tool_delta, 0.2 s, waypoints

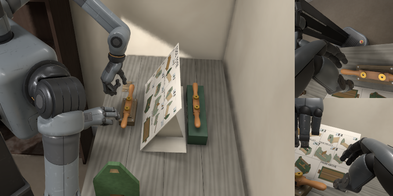R -145 899 835, 52 73 45, 84 -54 -8, 47, tips 17 15 124, 26 78 125, 6 78 125, -13 41 67. L -116 854 970, 39 91 12, 77 -40 50, 41, tips 16 -18 124, 26 -75 124, 6 -76 124, -13 -40 66. Base. Camera 1063, 0 69 73, 100 0 0

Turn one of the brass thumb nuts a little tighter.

R500500497499500500500t500500500i500500500m500500500r500500500 L501501498500500500500t500500500i501499501m500499500r500500500 B500500500
